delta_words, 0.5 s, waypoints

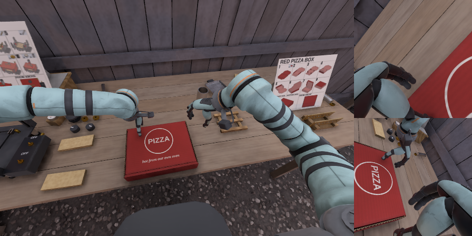R 80 367 290, 0 100 0, -77 0 63, 45, tips 13 11 104, 18 68 105, 3 69 105. L -156 486 335, 5 96 -28, 17 -28 -94, 61, tips 13 -3 105, 18 -76 106, 3 -76 106. Base. Head -8 44. Camera 552, 1 77 63, 100 -2 0

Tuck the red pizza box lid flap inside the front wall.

R right 2 up 1 away 2 cw 1 open 1t500500500i500500500m501500501 L away 1t500500500i500500500m500500500
